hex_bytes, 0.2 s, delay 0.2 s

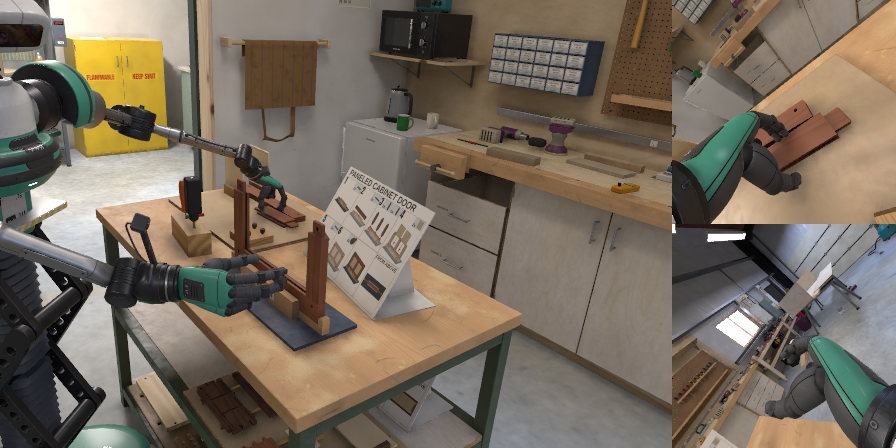R -94 402 808, 79 0 61, 61 -5 -79, 71, tips 15 4 125, 24 90 125, 6 89 125, -10 40 66, -21 39 60. L -184 647 1757, -1 100 0, -75 0 -66, 60, tips 15 -10 124, 23 -84 125, 6 -84 125, -10 -40 66, -22 -39 60. Base. Camera 700, 2 37 93, 100 -6 0

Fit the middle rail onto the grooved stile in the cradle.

80080080080080080043E8008008008008008008008008008008008008008008008077EE8257F77F480160B800800800800800800800800800800800800800800800800800800
